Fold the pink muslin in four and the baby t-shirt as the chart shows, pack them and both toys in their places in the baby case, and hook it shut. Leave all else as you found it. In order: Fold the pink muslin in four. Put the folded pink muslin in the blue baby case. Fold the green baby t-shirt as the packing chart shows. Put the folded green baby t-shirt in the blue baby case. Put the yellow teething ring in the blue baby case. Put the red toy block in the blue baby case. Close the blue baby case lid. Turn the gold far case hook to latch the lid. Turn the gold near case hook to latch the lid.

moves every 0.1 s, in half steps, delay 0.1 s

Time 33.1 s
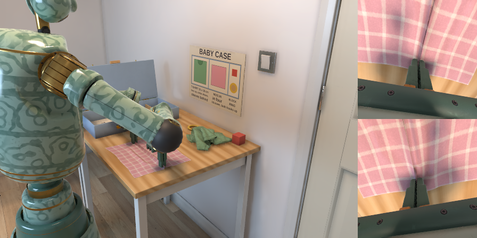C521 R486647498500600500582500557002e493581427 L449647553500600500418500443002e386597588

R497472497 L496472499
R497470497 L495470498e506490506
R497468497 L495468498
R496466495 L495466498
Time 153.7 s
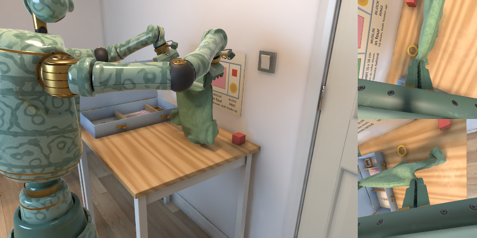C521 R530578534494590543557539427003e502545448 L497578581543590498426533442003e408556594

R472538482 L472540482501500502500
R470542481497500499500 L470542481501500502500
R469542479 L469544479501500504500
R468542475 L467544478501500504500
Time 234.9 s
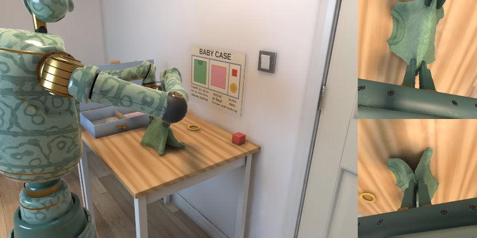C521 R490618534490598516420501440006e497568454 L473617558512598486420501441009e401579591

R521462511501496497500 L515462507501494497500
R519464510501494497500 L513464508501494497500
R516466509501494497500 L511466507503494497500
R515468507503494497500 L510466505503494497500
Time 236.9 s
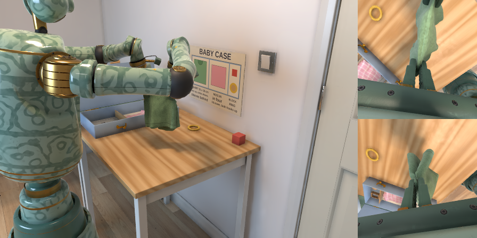C521 R495589536487597522469518407006e501550453 L468588545524597511469518407009e410550593

R493486498504480499500 L486486479504480499500
R493488498504484499500 L489488483502484499500
R496492499504488499500 L493492488502488499500
R496494499502492499500 L495494491503492501500
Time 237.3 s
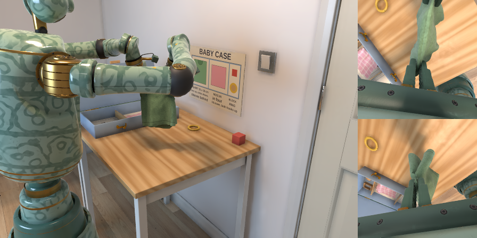C521 R494586536485596523481520404006e501549453 L466586542523596516481520404009e412544591

R498496501500496500500 L497496497
L497498499500498500500
hold
hold
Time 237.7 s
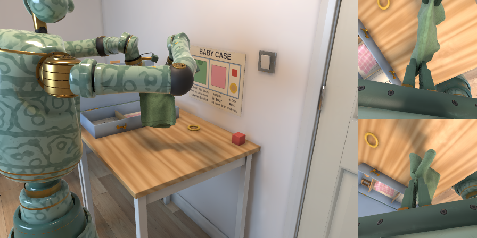C521 R494585536484596523484521403006e501549453 L465585541522596517485521403009e413542590

hold
hold
hold
hold
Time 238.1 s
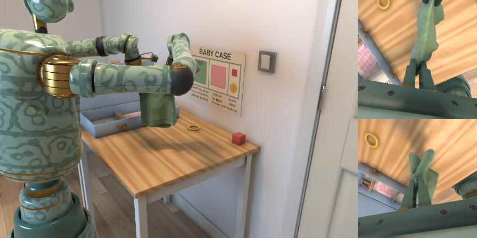C521 R494585536484596523484521403006e501549453 L465585541522596517485521403009e413542590

hold
hold
hold
hold
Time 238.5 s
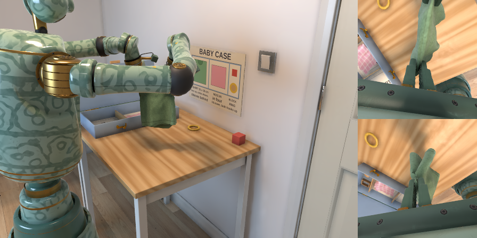C521 R494586536484596523484521403006e501549453 L465585541522596517484521403009e413542590

hold
hold
hold
hold
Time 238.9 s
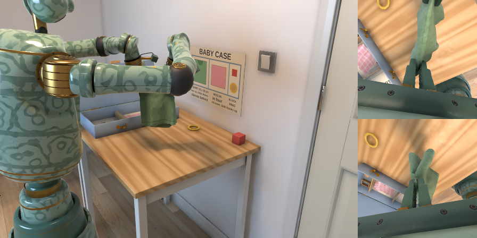C521 R494586536484596523484521403006e501549453 L465585541522596517484521403009e413542590

hold
hold
hold
hold
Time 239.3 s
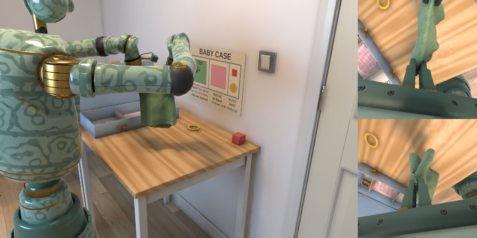C521 R494586536484596523484521403006e501549453 L465585541522596517484521403009e413542590

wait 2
B500500504
B500500513
B500500524
R498500501 B500500536
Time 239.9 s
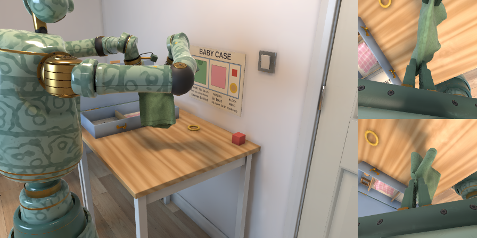C521 R492586540483596523488521403006e502549458 L463585544521596518488521403009e409542592

B500500547
B500500557
B500500565
B500500571
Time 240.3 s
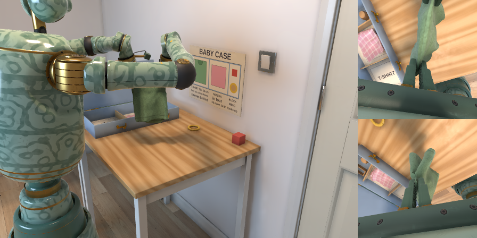C521 R481586558480596520503521402006e504549478 L452585557518596521503521402009e391542596

B500500577
B500500580
B500500582
B500500581
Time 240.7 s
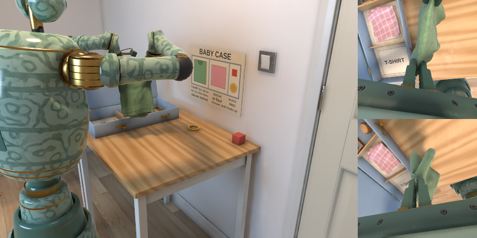C521 R460586581476596515525521405006e501549508 L432585573513596525525521406009e364542597

B500500579
B500500575
B500500570
B500500562
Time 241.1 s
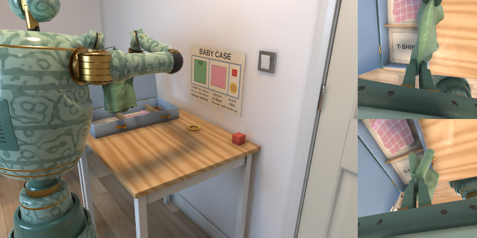C521 R439586596474596510543521412006e494549529 L413585583508596527543521412009e344542594

B500500553
B500500543
B500500532
B500500520
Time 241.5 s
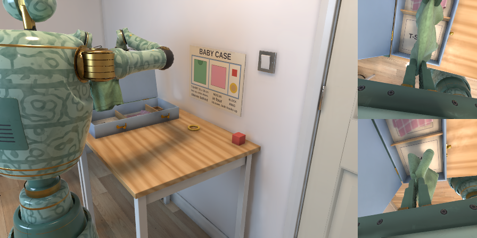C521 R420586605473596506556521420006e483549550 L396585588504596528556521420009e324542587

B500500509
hold
hold
hold
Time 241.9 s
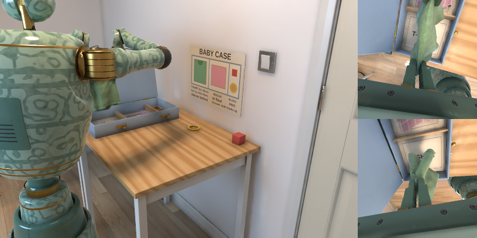C521 R418586605473596505558521421006e482549552 L395585588503596528558521421009e323542586

hold
hold
hold
hold
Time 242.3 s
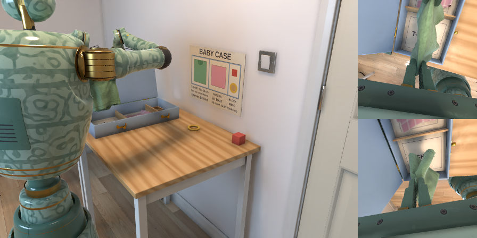C521 R419586605472596505557521421006e482549552 L395585588503596528558521421009e323542586

hold
hold
hold
hold
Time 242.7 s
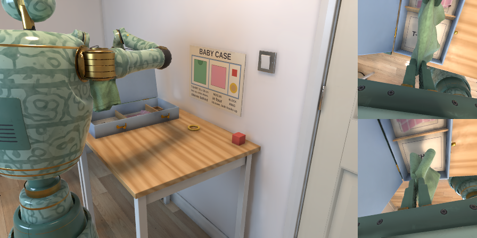C521 R419586605473596505557521421006e482549552 L395585588503596528558521421009e323542586

hold
hold
R499500503 L498502501
R498504505 L498504505
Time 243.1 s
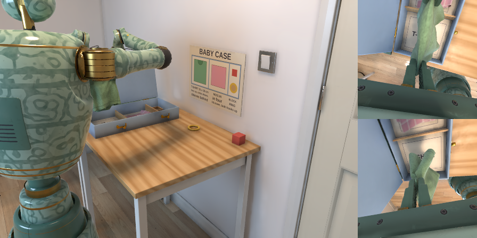C521 R418586605472596505557521421006e482549552 L395585588503596528558521421009e323542586

R493508511503500501500 L493508511503500501500
R491512516 L491510516
R490514520503500503500 L490514520503500503500
R489516523505500502500 L489518523503502503500
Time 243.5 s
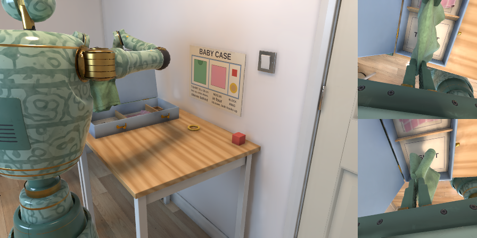C521 R417588608472596506557522421006e481550553 L394587591502596529557522421009e322543586

R487520524506502504500 L488520526505502502500
R485520524506500504500 L486520526505500502500
R488520526506500504500 L486520526506500504500
R487520524506500504500 L487522524506500504500
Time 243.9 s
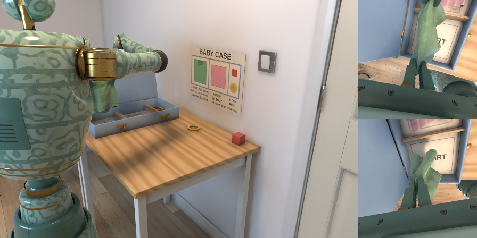C521 R415592613469595510556526422006e478553555 L391592597500595532556526422009e320547586

R489522521506500504500 L489522521506500504500
R490520519508500504500 L490520519508500504500
R491520516508500504500 L490520514508500504500e495526498
R490520514508500504500 L491520512508500504500e497524497
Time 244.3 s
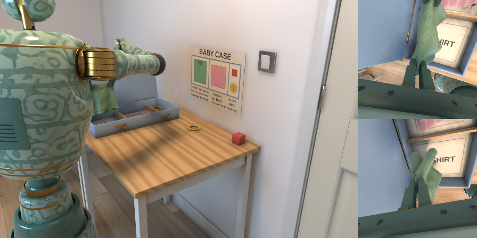C521 R412597618466593514555532423006e475557555 L388597601497593537555532423009e318552586

R490522512508500505500 L491522512508500505500
R491524512509500507500 L492524513508500505500
R491526512509500507500 L493526511508500505500
R492526513511500507500 L493526511511500507500
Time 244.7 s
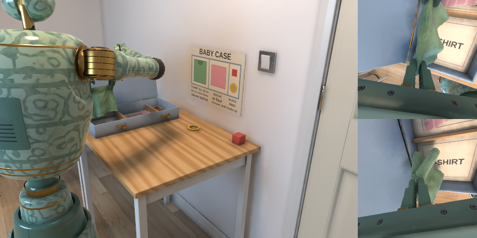C521 R411602621463591519554538425006e475561555 L387601604494591541554538425009e318555586

R491524512511500507500 L491526512511500507500
R493522509509500507500 L493522509508500505500
R495518508508500505500 L494520506508500505500
R494518506508500504500 L496516506508500504500
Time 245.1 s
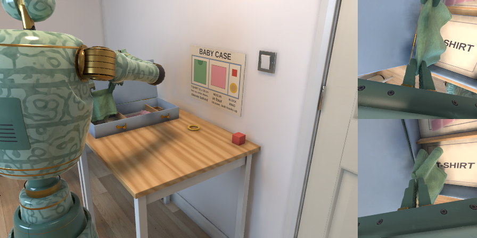C521 R409608623458587525552545427006e475567553 L385607606489587548552546428009e319559585

R495512504506500504500 L496512506505500502500
R496508501503500503500 L496508501503500503500
L498504501
hold
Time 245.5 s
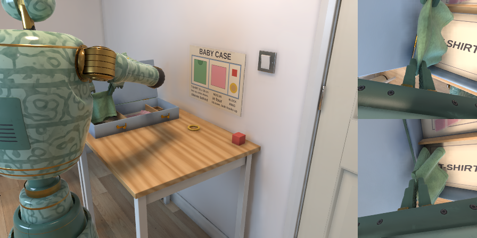C521 R408610624457586527551548429006e475570552 L385610607488586550551549429009e319560585

hold
hold
L499498498
hold
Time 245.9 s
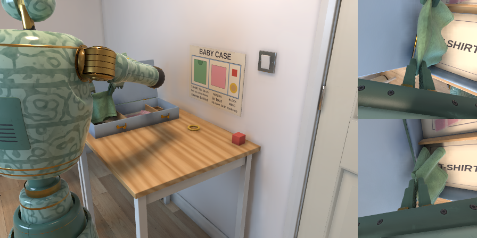C521 R408610624457586527551548429006e475570552 L385610607488586550551549429009e319560585

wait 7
R498502501 L498502501
R497504503503500501500 L497504503
R494508506 L494510506503500501500
R494512506503500501500 L494512506
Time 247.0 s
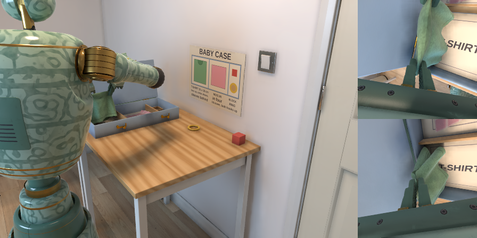C521 R408611625457586528551549429006e474570552 L384610608488586550551549429009e319561585

R494514506 L493514505
R495512504503500501500 L495512504
R499510498 L499510498
R505510492 L505510490
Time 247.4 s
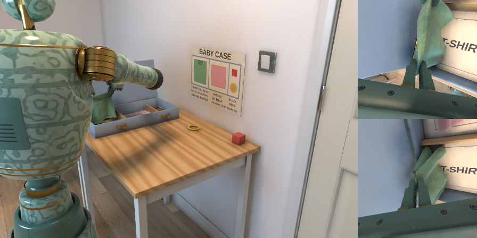C521 R407614626456585529550550429006e473572552 L383613609487585551551550430009e318563584

R511508483 L512510481
R515508477 L515508477
R516508475 L516508475
R516510475 L516510475
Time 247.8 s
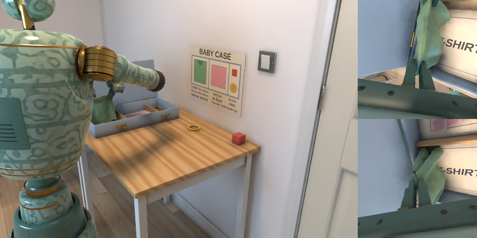C521 R409616622456585529550550430006e477574549 L385615606487585551551550430009e321564584

R515512476 L515512476
R515512477 L513512478
R513512478497500499500 L515512477
R515514477 L513514478499500498500
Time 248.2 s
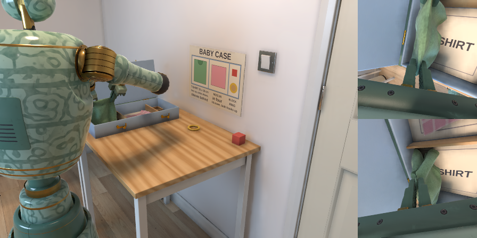C521 R412618618456585529550550430006e481575545 L389618601487585551551550430009e325565583

R513516478497500499500 L513516478497500499500
R514516480 L513516478497502499500
R514516480497500499500 L513516478497500499500
R513516478497500499500 L513516478497500497500
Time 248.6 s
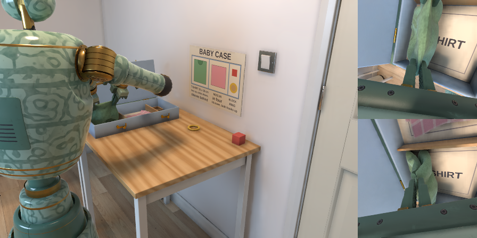C521 R416622613457586528551548428006e484576542 L392621596488586550551548429009e328567582

R514518480497500497500 L513516478497500497500
R514518480497500497500 L513518478497500497500
R514520480495500498500 L514520480495500498500e509522490
R514520480495500498500 L514520480495500498500
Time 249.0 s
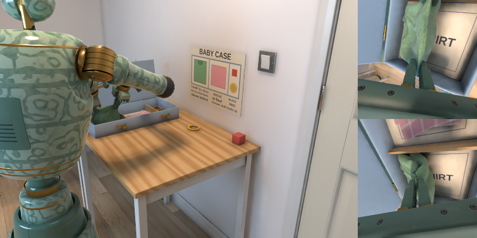C521 R418625610459587526551546427006e486577540 L394625593489587548552546428009e330569581

R512520481494500496500 L512520481494500496500
R510520481496500495500 L510520481494500496500
R511520483496500495500 L511518483494500496500
R509518484494498496500 L511518483496500495500
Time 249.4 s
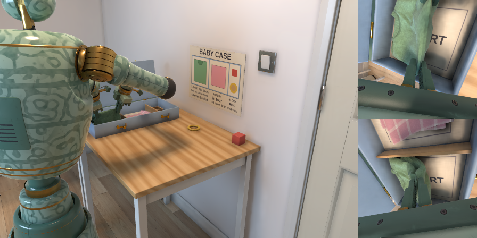C521 R421630605461589522552541426006e487578537 L397630588492590544553541426009e332574579

R509518484494498496500 L510518486496500495500
R508518487495500498500 L508520487494500496500
R508520487494500496500 L508518487494500496500
R508520487494500496500 L508518487494502496500
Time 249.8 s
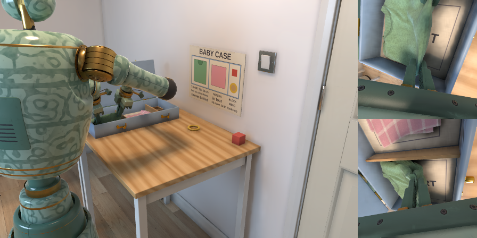C521 R423634603463591519554537424006e488578536 L399634586494591540554537425009e332577577

R508520487494500496500 L508520487494502496500
R509520488494500496500 L508520487494500496500
R507518489494500496500 L508518487494500496500
R505516490494500496500 L507516489494500496500
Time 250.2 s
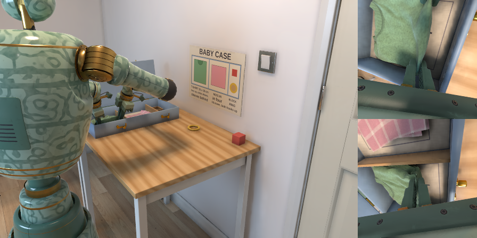C521 R425638600466593515555532423006e488579536 L401638584497593537555533423009e332580576

R505514492 L504514492495500498500
R506510494497500497500 L504512492497500497500
R504508494 L504508492
R501504496497500499500 L501506496497500499500
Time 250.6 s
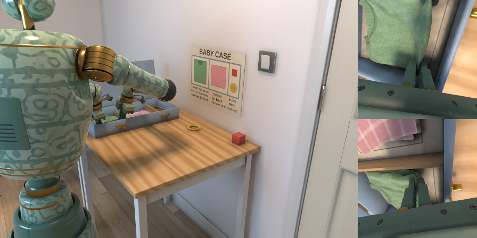C521 R426641599468594512555529422006e487580536 L402641582499594534555529422009e332582575

L499502498
hold
R500500500
hold
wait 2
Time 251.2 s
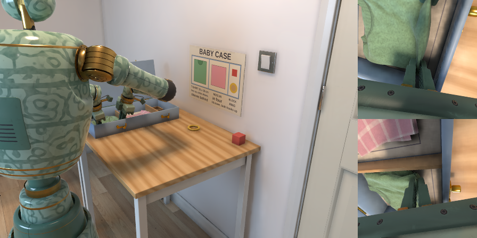C521 R426642598469594511555528421006e487580536 L402642581500594533556528422009e332582575

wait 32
R500498500499500498506 L500500500500500500504
R500498500499500498510 L500500500499500498508
hold
R498500501497500499505 L498498501497500499505
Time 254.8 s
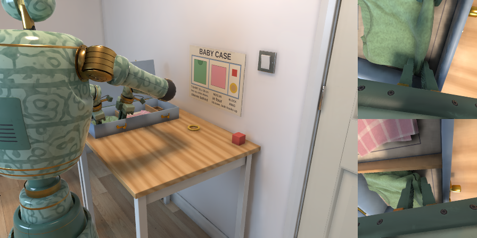C521 R426642598469595511556527421016e487579537 L402642581500594533556527422017e331582575

R498498501
hold
R499496498 L500496500
R501494497 L499494498
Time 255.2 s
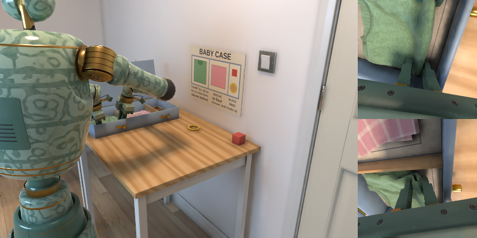C521 R426642598470595510556526421021e486579537 L402641582500595532556526421022e331582575

R501492497499500498500 L501492497499500498500
R501490497497500499503 L501490497
R501488497 L501488497497500499500
R501488497 L501488497497500499503
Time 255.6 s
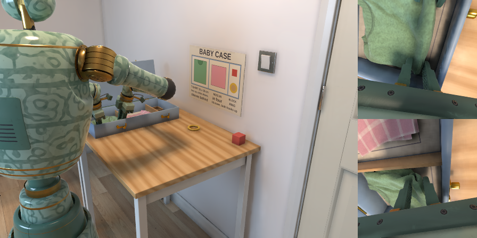C521 R426640598470595509556525421024e487578538 L402640581501595531556525421022e331581575

R501484497499500498500 L501484497
R501480497 L501480497
R502476495497500499500 L501476496
R502474493497500499503 L501474496497500499500
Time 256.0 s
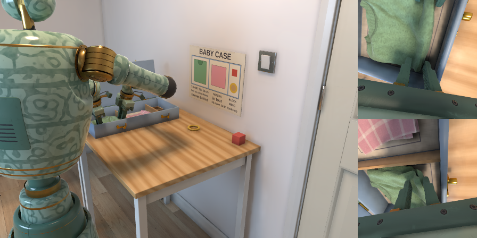C521 R427636598471595508556523420024e488576538 L403636581502595531556524421025e331579576

R502472495 L502472495
R502470495 L503470497497500499503
R502468495497500499500 L504468494
R504466494 L502468493
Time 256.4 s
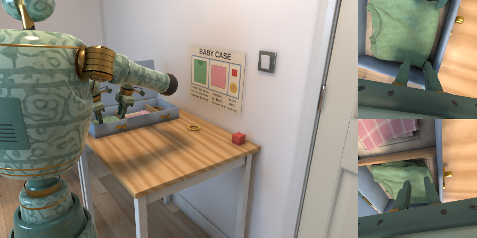C521 R427630597472596507556522420027e489573538 L404630580503596529556522420028e331576578

R504466492 L502466493
R504466492497498499503 L504466494497500499500
R504472494 L504472494
R502482495 L503480497500500500503
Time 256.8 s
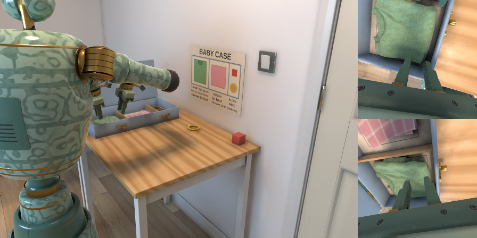C521 R428623596472596505557521420030e491569539 L404623579504596528556521420028e332571580

R501490497 L501490497
hold
hold
hold
hold
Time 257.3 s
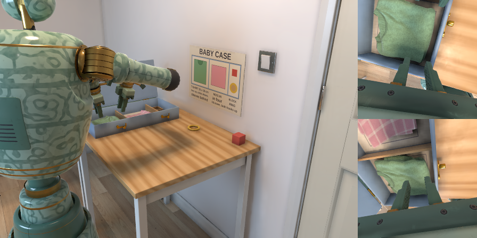C521 R428622595472596505557521420030e491569539 L404622579503596528556521420031e332570580

hold
R505496496499502498504 L495494498499498498500
R511492496501502497508 L491486499497496499500
R521486493501500496500 L482476498497496499500
R531480491500500494504 L476470498497494497500e476486511
R540476488500502494500 L468464499496492495500
